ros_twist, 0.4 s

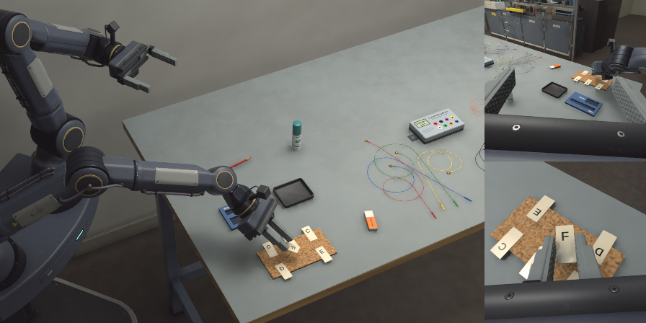R 715 169 56, 77 -1 -63, 0 -100 1, 21. L 279 379 287, 99 -11 -7, -12 -99 -5, 110. Camera 1119 -975 1506, -29 65 -70, 92 40 -1

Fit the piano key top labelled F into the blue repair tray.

right_twist: {linear: {x: -0.077, y: 0.025, z: 0.027}, angular: {x: -0.04, y: 0.10, z: 0.46}}
right_gripper: {position: 0.019}
left_twist: {linear: {x: 0.000, y: 0.000, z: 0.000}, angular: {x: 0.00, y: 0.00, z: 0.00}}
left_gripper: {position: 0.110}
